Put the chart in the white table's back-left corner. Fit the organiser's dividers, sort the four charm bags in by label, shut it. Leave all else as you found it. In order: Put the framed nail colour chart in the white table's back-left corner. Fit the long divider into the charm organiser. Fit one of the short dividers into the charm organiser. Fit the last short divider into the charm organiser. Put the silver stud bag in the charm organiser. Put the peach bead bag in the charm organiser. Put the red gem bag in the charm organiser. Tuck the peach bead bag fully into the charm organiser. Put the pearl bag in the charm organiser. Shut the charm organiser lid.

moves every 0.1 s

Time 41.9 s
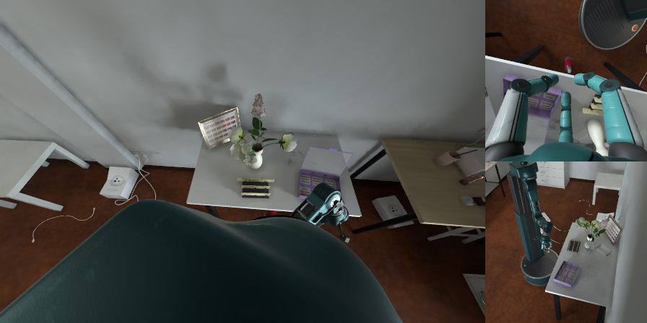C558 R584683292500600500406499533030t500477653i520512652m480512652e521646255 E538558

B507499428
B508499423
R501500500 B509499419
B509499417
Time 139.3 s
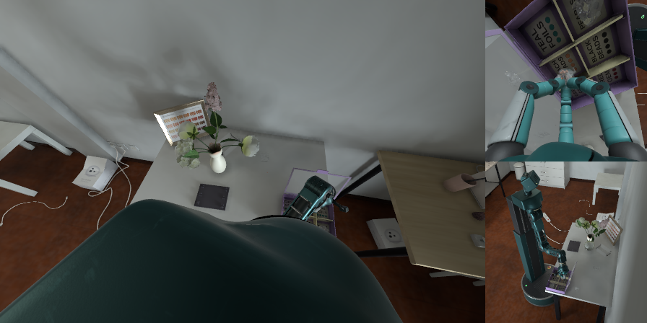C558 R577681309500600500406499466002t500489651i508505651m494504650e520646256 E538558

hold
hold
hold
hold
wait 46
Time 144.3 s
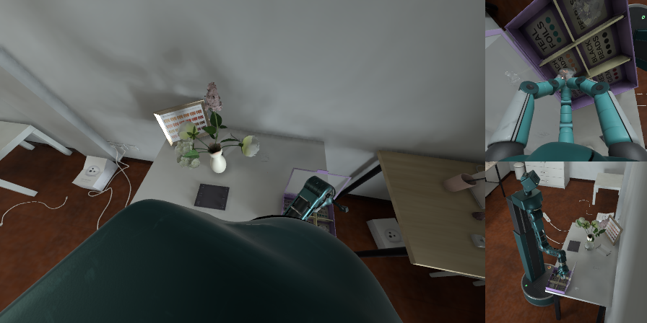C558 R577681309500600500406500466002t500489651i508505651m494504650e520646256 E538558

R500508500
R501516500
R501522500
R500522500
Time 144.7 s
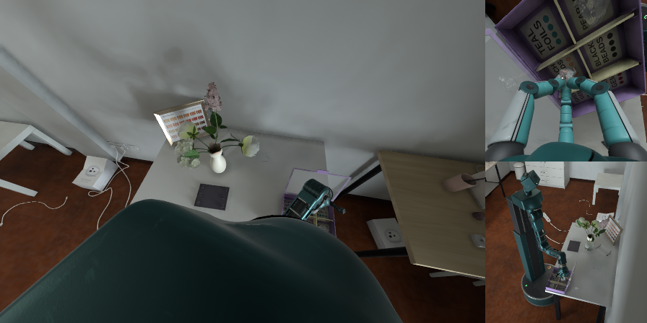C558 R577688309500600500406500466002t500489651i508505651m494504650e519646255 E538558

R500520500
R500516500
R500509500
hold
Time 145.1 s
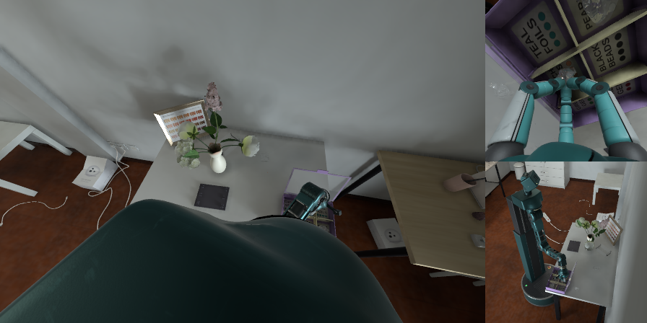C558 R577693309500600500406500466002t500489651i508505651m494504650e518646254 E538558

hold
hold
hold
Rt500501500i499499499m499500500
R500499500t500495501i504503501m494504501
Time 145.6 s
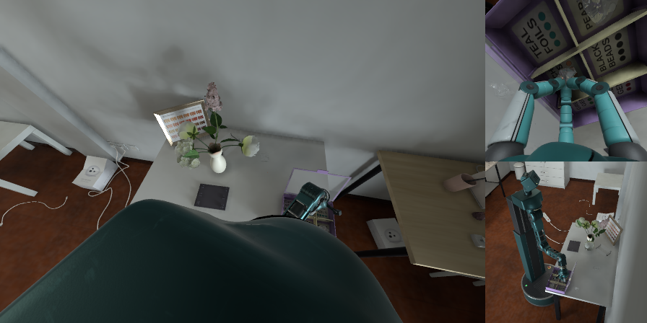C558 R577693309500600500406500466002t500489651i508505651m494504650e518646254 E538558

R500497500t500489501i510506501m488507502
R500495500t500488501i511506502m487507502
R500493500
R500491500
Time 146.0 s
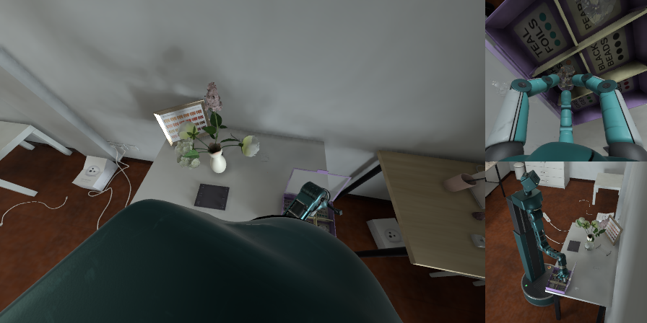C558 R577691309500600500406500466027t500477652i518511652m482511652e518646254 E538558

R500490500i502501500
R500489501
R500487500
R500485500
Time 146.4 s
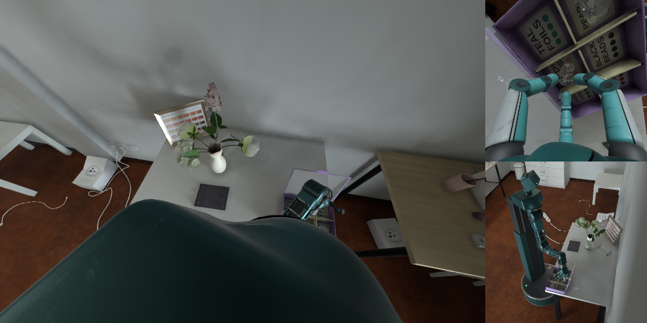C558 R577687309500600500406500466030t500477652i520512652m480512653e519646255 E538558

R500485500
R500487500
R500490500
R500493500
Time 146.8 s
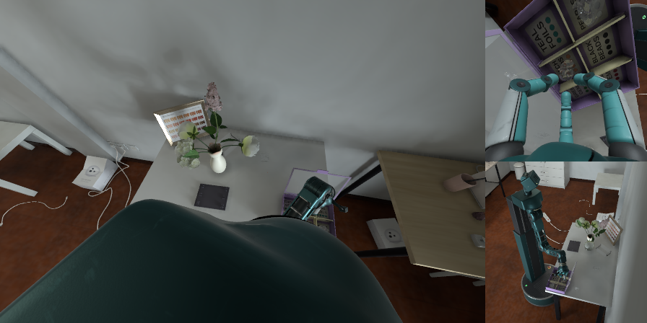C558 R577681309500600500406500466030t500477652i520512652m480512653e520646256 E538558

R500496500
R500499500
hold
hold
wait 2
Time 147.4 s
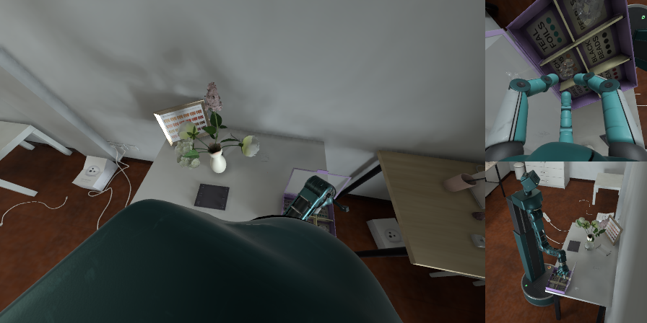C558 R577680309500600500406500466030t500477652i520512652m480512653e520646256 E538558

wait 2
R500498500501501500500
R500488501504506501500
R499476503508511502500
R499461506514518502500
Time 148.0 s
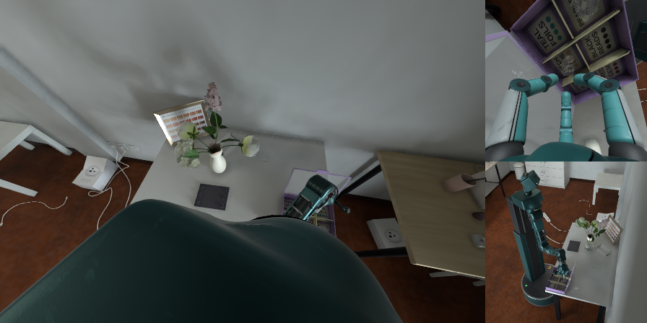C558 R577676310499600506404500474030t500477652i520512652m480512653e521646257 E538558

R499451508518523503500
R499447510520525505500
R499449513521525506500
R500452517522525506500
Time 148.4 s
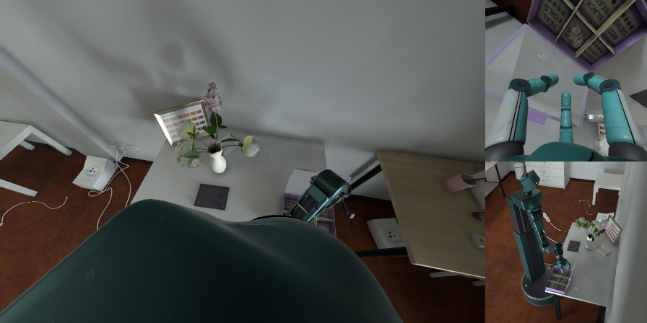C558 R577654315500594534400497508030t500477652i520512652m480512653e526644261 E538558

R500456520522525506500
R500462526522525507500
R500469531522524509500
R501477535522524511500
